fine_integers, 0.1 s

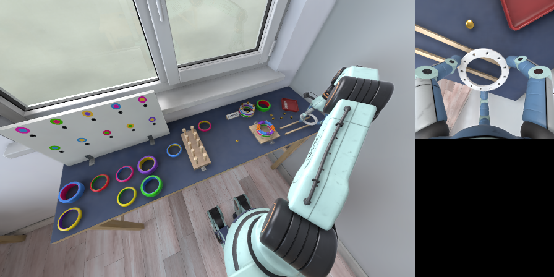R 318 -574 39, 0 1 -100, -10 -100 -1, 88, tips 0 -54 147, 44 25 146, -44 25 146. Base. Camera 43 182 640, 51 -22 -83, -39 -92 0
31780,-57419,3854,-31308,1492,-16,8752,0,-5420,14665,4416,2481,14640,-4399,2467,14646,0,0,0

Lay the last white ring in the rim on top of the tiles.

31875,-56157,6654,-31299,1488,-3,7252,0,-4499,14581,3060,1788,14457,-3049,1779,14462,1,-13,0
